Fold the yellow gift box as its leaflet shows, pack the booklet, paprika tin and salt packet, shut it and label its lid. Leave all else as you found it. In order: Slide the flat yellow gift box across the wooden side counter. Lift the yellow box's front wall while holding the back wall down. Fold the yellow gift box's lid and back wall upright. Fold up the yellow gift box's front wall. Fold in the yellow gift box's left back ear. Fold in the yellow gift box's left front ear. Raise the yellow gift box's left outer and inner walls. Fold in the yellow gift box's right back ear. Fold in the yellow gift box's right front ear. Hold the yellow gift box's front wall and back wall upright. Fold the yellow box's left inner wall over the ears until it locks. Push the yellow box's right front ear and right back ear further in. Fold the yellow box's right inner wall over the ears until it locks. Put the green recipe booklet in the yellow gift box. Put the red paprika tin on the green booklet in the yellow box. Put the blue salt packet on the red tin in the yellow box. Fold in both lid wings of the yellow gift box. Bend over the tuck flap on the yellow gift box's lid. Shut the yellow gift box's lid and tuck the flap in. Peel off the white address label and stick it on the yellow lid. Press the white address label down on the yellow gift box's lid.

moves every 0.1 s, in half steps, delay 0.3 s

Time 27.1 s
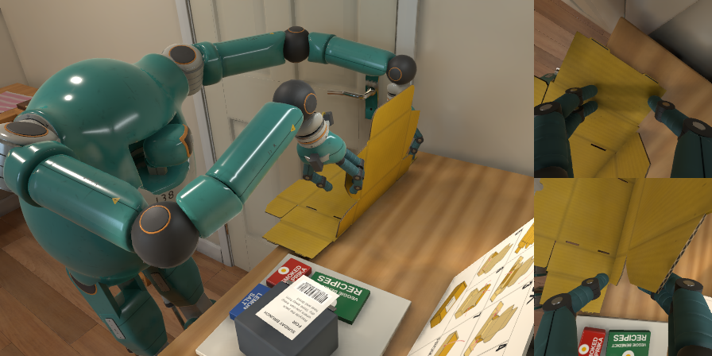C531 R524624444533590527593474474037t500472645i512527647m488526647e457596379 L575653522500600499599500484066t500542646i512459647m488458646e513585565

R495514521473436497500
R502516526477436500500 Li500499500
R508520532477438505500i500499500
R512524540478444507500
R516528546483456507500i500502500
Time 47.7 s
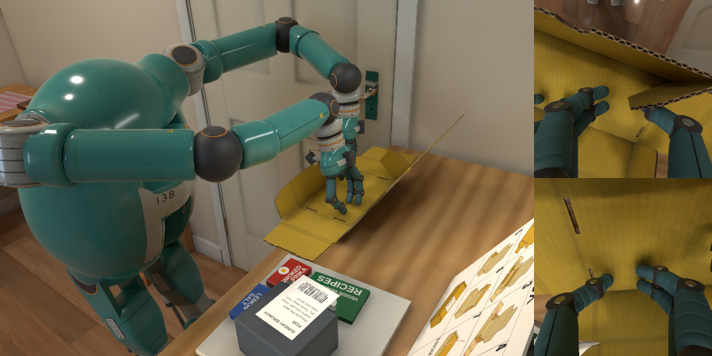C531 R533653468520597486564498577029t500479643i512524643m488525646e471591423 L543647501501599484536515592035t500526645i512474647m488474647e507580575

L527434558498524480500t500501501
L515462573498528480500
L509494585501524479500
L498524586510520470500
L490540577521518458500
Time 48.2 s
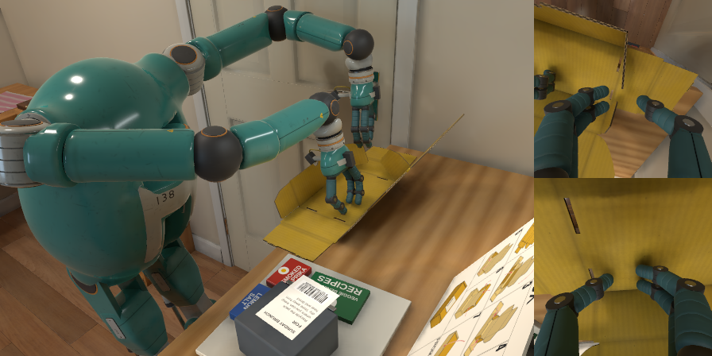C531 R533653468520597486564498577029t500479643i512524643m488525646e471591423 L553632517511598482548511587036t500527646i512474647m488474647e499571584

L485550562526516454500
L486552552526514454500
L498558548517514457500
L513566549500514462500
L522578541492512474500
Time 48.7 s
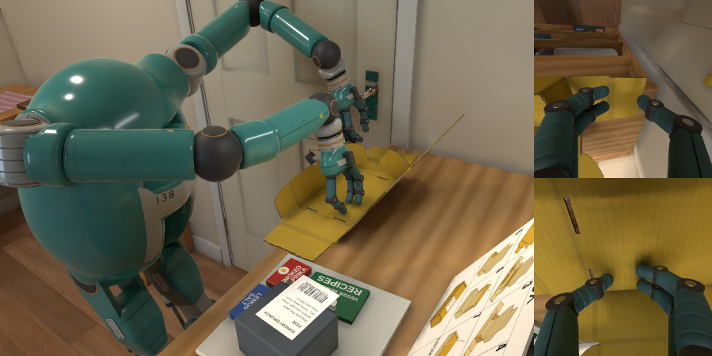C531 R533653468520597486564498577029t500479644i512524643m488525646e471591423 L552643537544589495559475577036t500527646i512474647m488474647e483564595

L526586528493508485500
L523568514496504492500
L511532506
hold
hold
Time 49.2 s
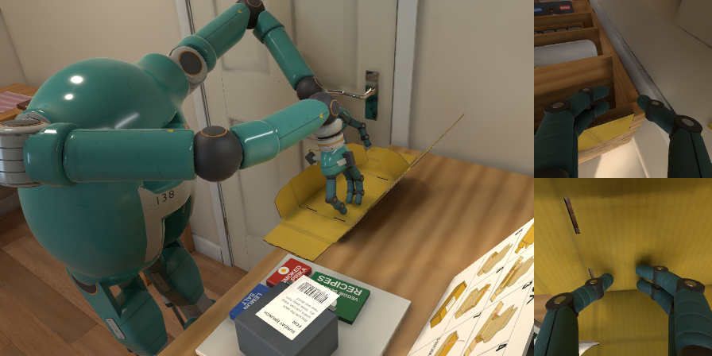C531 R533653468520597486564498577029t500479644i512524643m488525646e471591423 L557662546562578488559464572036t500527646i512474647m488474647e483569596

hold
hold
L503500499
L504498499
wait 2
L503502499499502497500
R496526492 L509502492489506488500
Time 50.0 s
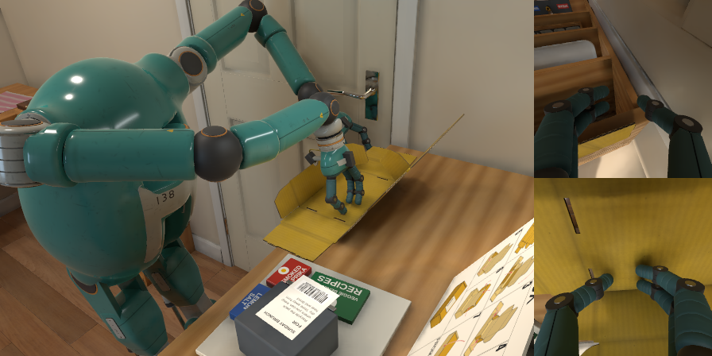C531 R533653468520597486564498577029t500479644i512524643m488525646e471591423 L558663546562577488559464572036t500527646i512474647m488474647e483569596

R496528492 L515502486482512479500
L519504481487510483500
L522502480
L518472485
L506436489503500497500
